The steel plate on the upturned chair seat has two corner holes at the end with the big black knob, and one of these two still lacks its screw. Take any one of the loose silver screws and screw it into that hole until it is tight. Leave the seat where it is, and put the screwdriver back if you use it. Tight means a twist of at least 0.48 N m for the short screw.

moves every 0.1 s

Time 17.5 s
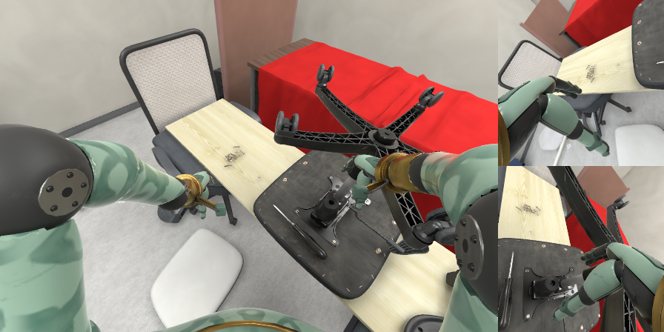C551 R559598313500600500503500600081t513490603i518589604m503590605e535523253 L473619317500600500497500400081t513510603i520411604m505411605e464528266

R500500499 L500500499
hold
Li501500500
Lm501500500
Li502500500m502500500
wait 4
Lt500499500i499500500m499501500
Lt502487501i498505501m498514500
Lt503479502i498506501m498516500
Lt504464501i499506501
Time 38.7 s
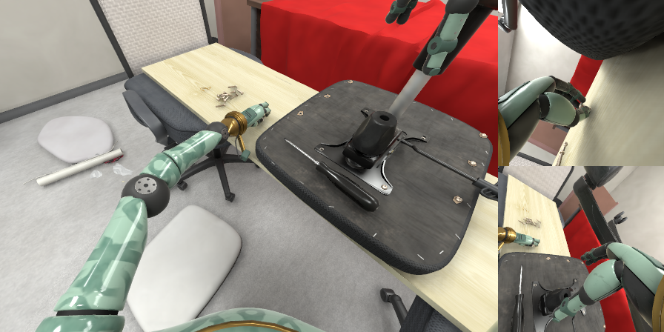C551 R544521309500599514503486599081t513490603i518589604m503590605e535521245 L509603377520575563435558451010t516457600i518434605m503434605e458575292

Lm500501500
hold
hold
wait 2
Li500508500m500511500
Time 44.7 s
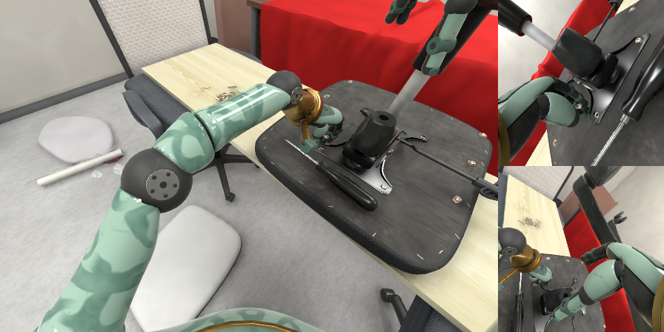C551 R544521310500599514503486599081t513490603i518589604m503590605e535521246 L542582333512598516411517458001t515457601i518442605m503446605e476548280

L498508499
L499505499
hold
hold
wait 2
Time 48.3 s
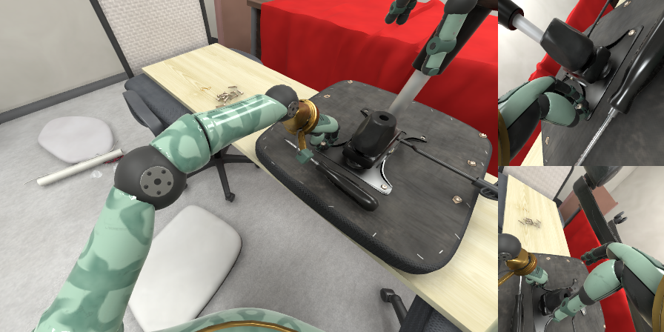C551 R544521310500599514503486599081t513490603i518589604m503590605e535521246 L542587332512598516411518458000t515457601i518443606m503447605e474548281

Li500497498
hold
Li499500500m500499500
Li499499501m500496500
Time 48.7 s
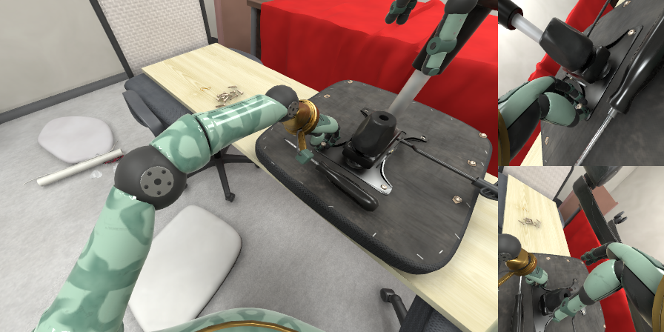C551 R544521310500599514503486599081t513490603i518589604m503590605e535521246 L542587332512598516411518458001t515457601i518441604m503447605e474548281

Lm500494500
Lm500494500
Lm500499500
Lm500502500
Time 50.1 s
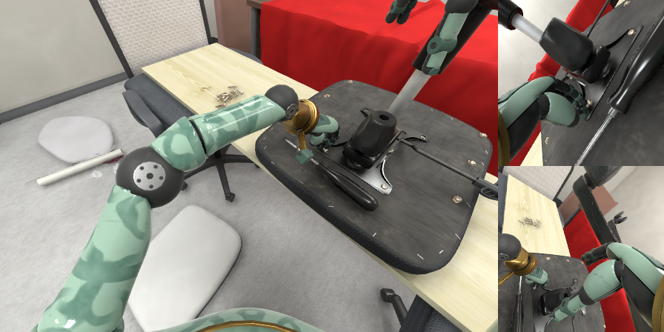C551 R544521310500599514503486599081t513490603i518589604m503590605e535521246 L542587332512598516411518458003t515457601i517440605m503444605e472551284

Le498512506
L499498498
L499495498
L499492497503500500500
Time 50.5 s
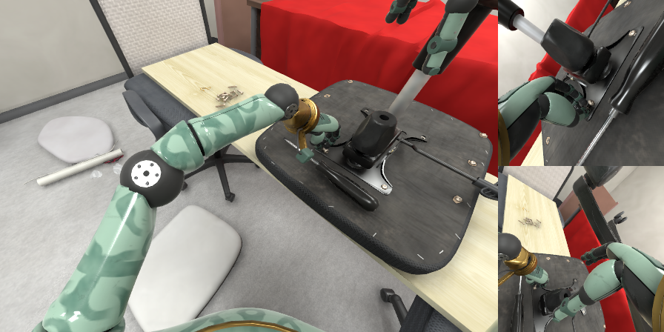C551 R544521309500599514503486599081t513490603i518589604m503590605e535521246 L541586332512598516411518458003t515457601i517440605m503444605e471553285

L499492496507500501500
L499495495510500502500
L499498494512501502500e493490497
L499500494514501502500e494489495
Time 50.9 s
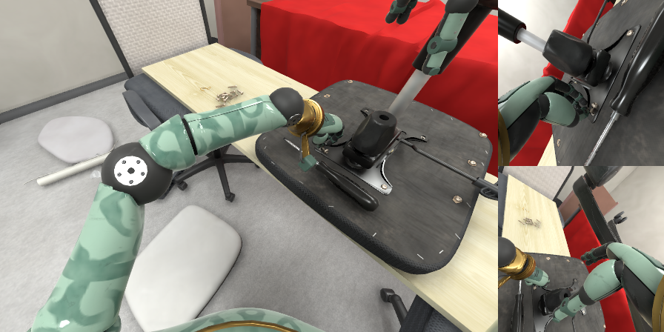C551 R544521309500599514503486599081t513490603i518589604m503590605e535521246 L541584331509595530410521461003t515457601i517440605m503444605e468548283

L499501494514500502500e497486492
L499501494512500502500
L499501494509501502500
L499501496507501502500
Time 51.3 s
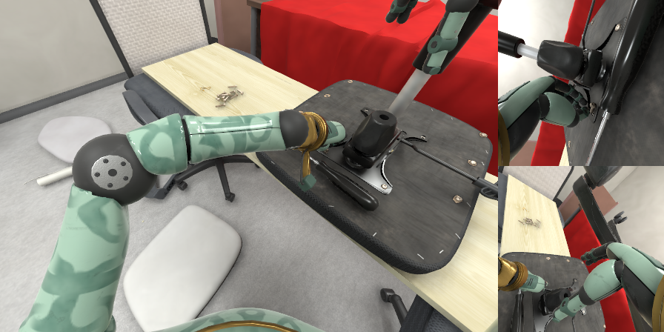C551 R544521310500599514503486599081t513490603i518589604m503590605e535521246 L541584330507588546409525466002t515457601i517440605m503444605e468541279

L499501497505500501500
hold
hold
Li500497500m500497500
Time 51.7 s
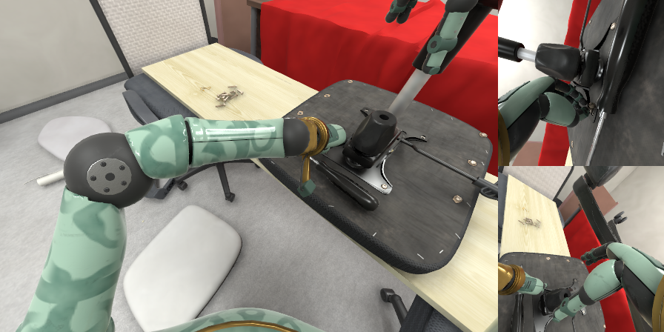C551 R544521310500599514503486599081t513490603i518589604m503590605e535521246 L541584329506586550409525467003t515457601i517440605m503444605e469540277

Li500490500m500486500
Lm500482502
Lm500481502
Lm500481500
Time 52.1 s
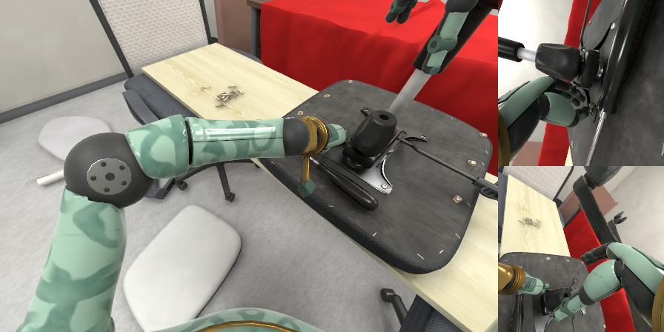C551 R544521310500599514503486599081t513490603i518589604m503590605e535521246 L541584329506586550409525467017t515457601i517430605m503425607e469540277

Lm500486498
Lm500491498
hold
hold
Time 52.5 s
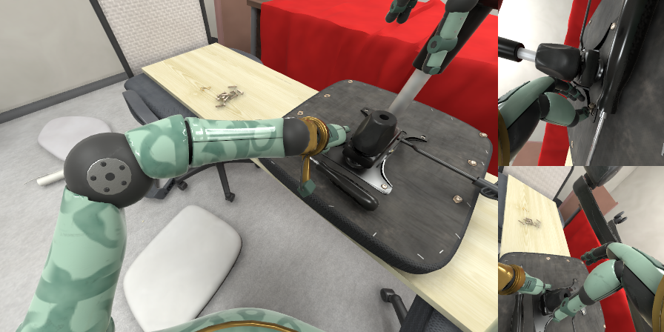C551 R544521310500599514503486599081t513490603i518589604m503590605e535521246 L541584329506586550409525467023t515457601i517430605m503414605e469540277

L500502499500500502500
L500505498499500504500
L500506498
L500505499
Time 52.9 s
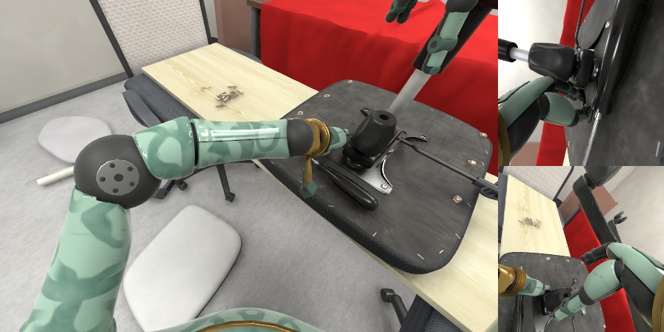C551 R544521310500599514503486599081t513490603i518589604m503590605e535521246 L542586329503587549408522467023t515457601i517430605m503414605e470541278

L499504499
L499504499
hold
L499502498
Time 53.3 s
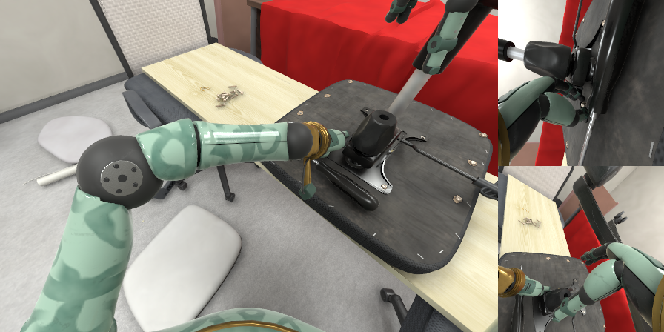C551 R544521310500599514503486599081t513490603i518589604m503590605e535521246 L542587329503587549408522467023t515457601i517430605m503414605e470541278

hold
hold
hold
L499500500
Lt500499499
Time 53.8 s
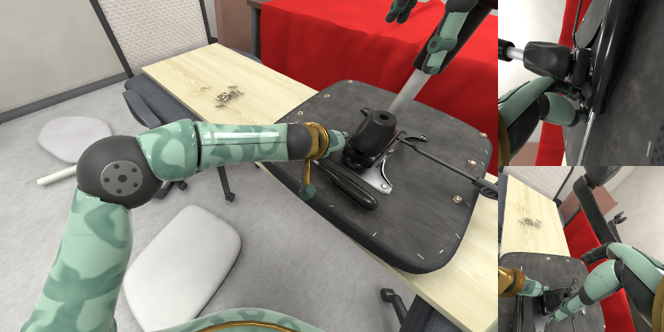C551 R544521310500599514503486599081t513490603i518589604m503590605e535521246 L542587329503587549408522467023t515457601i517430605m503414605e470541278

L499500500t500497498
Lt501496497
Lt501494496
Lt501494495
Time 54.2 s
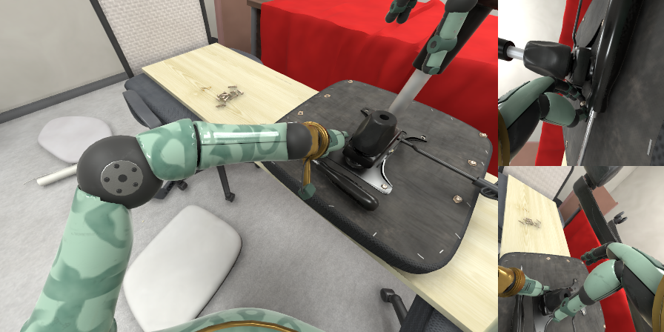C551 R544521310500599514503486599081t513490603i518589604m503590605e535521246 L542587329503587549408522467021t515456599i517430605m503414605e470541278

Lt500494496
Lt500498500
Lt499504504
Lt500506505i501501501
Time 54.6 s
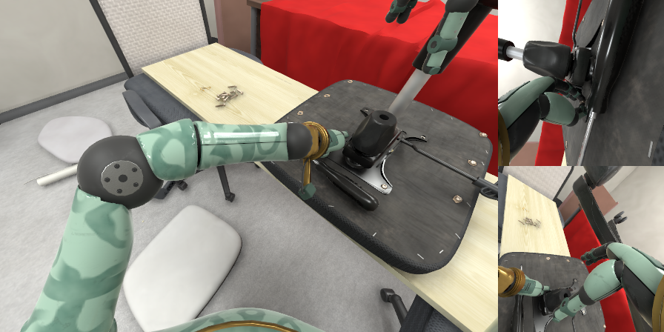C551 R544521310500599514503486599081t513490603i518589604m503590605e535521246 L542587329503587549408522467019t515453598i517430605m503414605e470541278

Li500505500
Lt500505503i500505500
Lt499508504
Lt499509503i500504500
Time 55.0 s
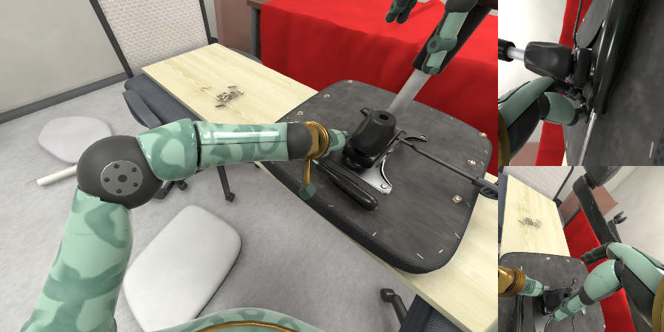C551 R544521310500599514503486599081t513490603i518589604m503590605e535521246 L542587329503587549408522467019t514455600i518434605m503414605e470541278

Lt499509502i500502500
Li500500501
Lt501502500i500499500
Lt501496499i500498500
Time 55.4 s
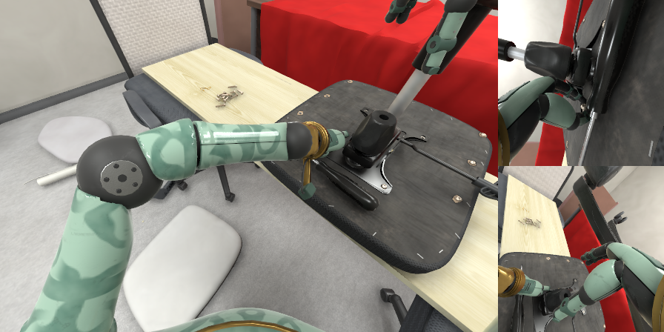C551 R544521310500599514503486599081t513490603i518589604m503590605e535521247 L542587329503587549408522467026t514463602i517435605m503414605e470541278

Lt501495499i501498500
Lt502492498
Lt501496499
Lt501499500
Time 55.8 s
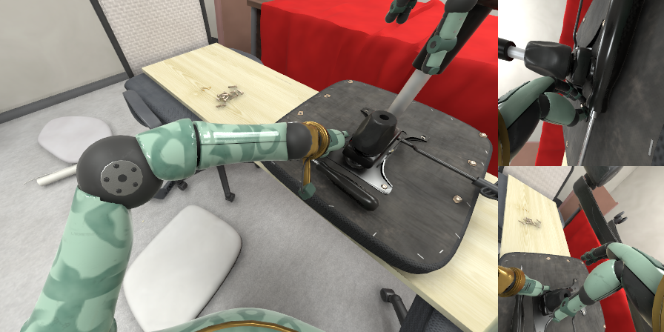C551 R544521310500599514503486599081t513490603i518589604m503590605e535521246 L542587330503587549408522467020t515456600i518434605m503414605e470541278

Lt500501501i501500500
Lt500504502i501496500
Lt500503501i501493500
Li501490500
Li500488499
Lt500501501i499499500
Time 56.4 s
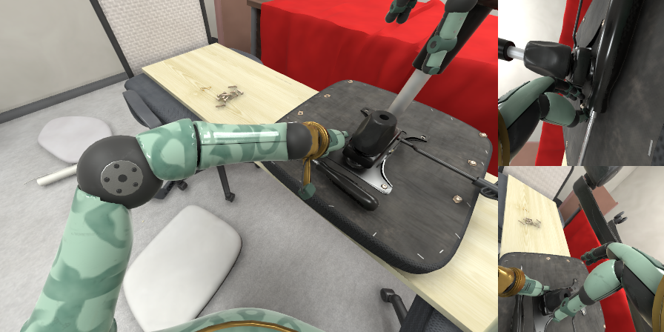C551 R544521310500599514503486599081t513490603i518589604m503590605e535521246 L542587329503587549408522467027t515459601i519425605m503414605e470541278

Lt500501501i499504500
Li500507500
Lt500502501
Li500502500
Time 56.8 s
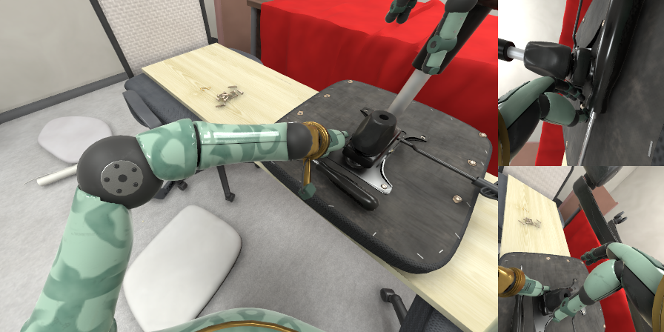C551 R544521310500599514503486599081t513490603i518589604m503590605e535521246 L542587329503587549408522467025t514459602i518430605m503414605e470541278

Lt501502501
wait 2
L499500499t501502500
L499499500t501503500
L498498500499497503500
L498498500498494505500t501502500
L498499499499495503500t500499500
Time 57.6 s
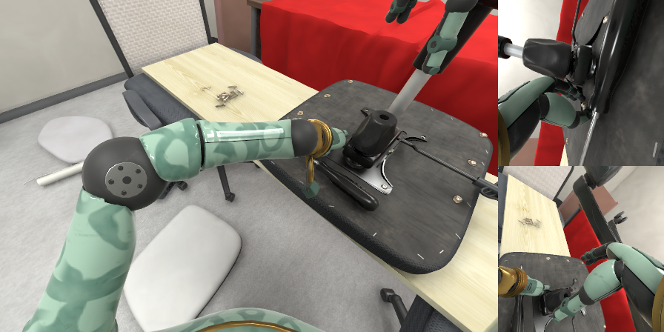C551 R544521310500599514503486599081t513490603i518589604m503590605e535521246 L541587329499588548409519463027t515461602i518430605m503414605e472541277

Lt500497499
Lt500496499
hold
hold
Li500504500
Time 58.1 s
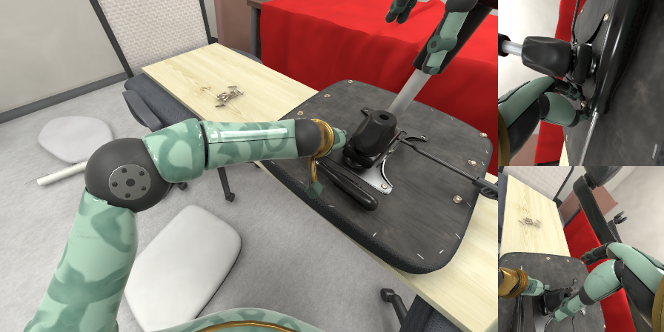C551 R544521310500599514503486599081t513490603i518589604m503590605e535521246 L541587329496588548410517461023t515458601i518430605m503414605e472541277

hold
Li500504500
hold
Li500503500
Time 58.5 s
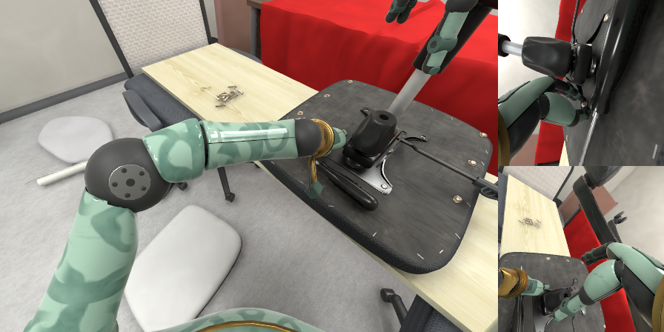C551 R544521310500599514503486599081t513490603i518589604m503590605e535521246 L541587330496588548410517461021t515458601i518434605m503414605e472541277

Li500504500
hold
hold
hold
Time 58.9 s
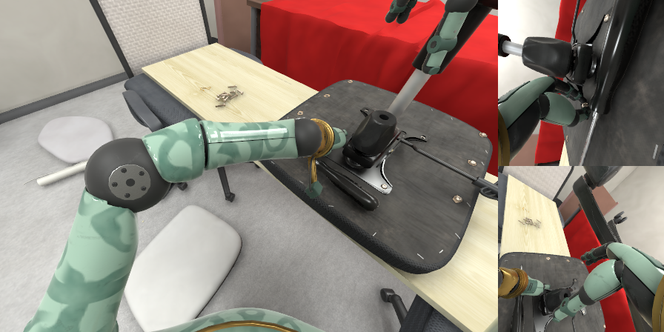C551 R544521310500599514503486599081t513490603i518589604m503590605e535521246 L541587330496588548410517461020t515458601i518436605m503414605e472541277

L499500500497499500500i499500500
L500499500494499499500t499499499i500499500
L500498501492498498500t499498499i500498500
L499498501490497497500
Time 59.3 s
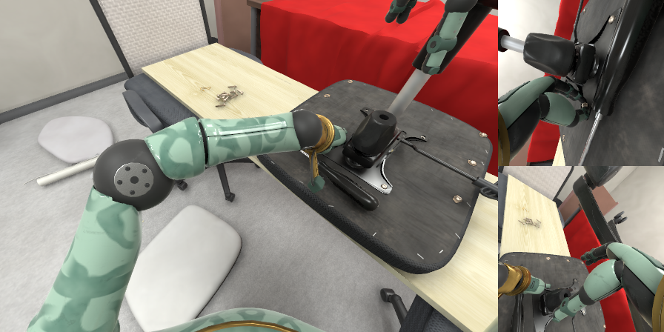C551 R544521310500599514503486599081t513490603i518589604m503590605e535521246 L541586330496591540411515458020t515457600i517435605m503414605e473543279

L500498500489496497500t500500501
L500497500489496497500t500501501
L500498501490497497500
L499499501492497498500
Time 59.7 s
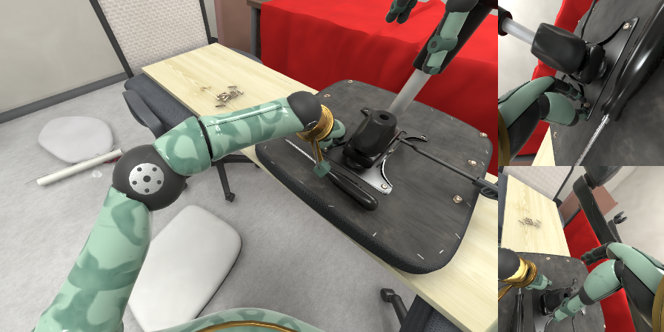C551 R544521310500599514503486599081t513490603i518589604m503590605e535521246 L541585330499597524414511451021t515457601i518434605m503414605e474548281

L499499500496498499500
hold
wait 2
Li500496500
hold
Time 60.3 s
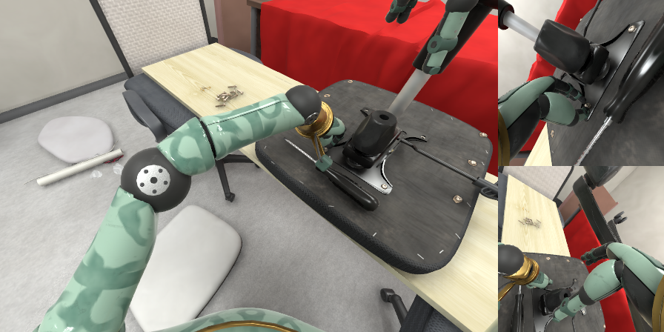C551 R544521310500599514503486599081t513490603i518589604m503590605e535521246 L542585330499598521415510449021t515457601i518434605m503414605e475549281

hold
hold
hold
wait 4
L498500499500502499500
